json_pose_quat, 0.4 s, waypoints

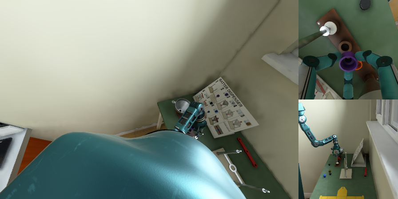R 448 -142 112, 1 0 -100, 31 95 0, 32, tips 0 -24 153, 21 12 152, -22 13 152. Base. Camera 90 33 875, 46 26 -85, 50 -87 0
{"arm": {"position": [0.448, -0.142, 0.112], "rotation": [0.003, 0.158, 0.987, -0.001], "gripper": 0.032, "thumb": [0.000, -0.024, 0.153], "index": [0.021, 0.012, 0.152], "middle": [-0.022, 0.013, 0.152]}, "base": [0.000, 0.000, 0.000]}

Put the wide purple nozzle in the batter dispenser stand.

{"arm": {"position": [0.404, -0.107, 0.137], "rotation": [0.001, 0.107, 0.994, 0.002], "gripper": 0.017, "thumb": [0.000, -0.007, 0.145], "index": [0.002, 0.001, 0.142], "middle": [-0.002, 0.001, 0.142]}}
